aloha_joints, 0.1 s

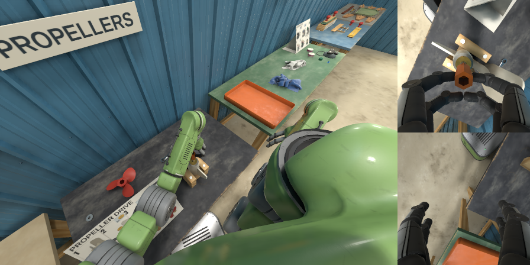R joints 66 -17 79 57 105 165 -9, 247 -565 337, 0 0 -100, 67 74 0, 126, tips 18 -74 147, 18 74 147, -18 74 147, -18 -74 147. L joints -45 12 43 57 118 149 34, 426 -146 283, 0 3 -100, 64 77 2, 21, tips 18 18 131, 18 -19 130, -18 -8 126, -18 8 126. Torso joints 819. Base. Camera 100 -33 936, 54 -24 -81, -40 -92 0
[-0.791, 0.208, 0.748, 1.001, 2.058, 2.600, 0.600, 0.16, 0.018, 0.018, 0.131, 0.018, -0.019, 0.130, -0.018, -0.008, 0.126, -0.018, 0.008, 0.126, 1.145, -0.304, 1.377, 0.996, 1.826, 2.881, -0.152, 1.00, 0.018, -0.074, 0.147, 0.018, 0.074, 0.147, -0.018, 0.074, 0.147, -0.018, -0.074, 0.147, 0.819, 0.000, 0.000, 0.000]

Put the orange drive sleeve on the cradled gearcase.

[-0.787, 0.209, 0.723, 1.017, 2.077, 2.582, 0.626, 0.04, 0.018, 0.010, 0.127, 0.019, -0.007, 0.125, -0.018, -0.008, 0.125, -0.018, 0.008, 0.126, 1.145, -0.305, 1.377, 0.997, 1.826, 2.881, -0.152, 1.00, 0.018, -0.074, 0.147, 0.018, 0.074, 0.147, -0.018, 0.074, 0.147, -0.018, -0.074, 0.147, 0.819, 0.000, 0.000, 0.000]
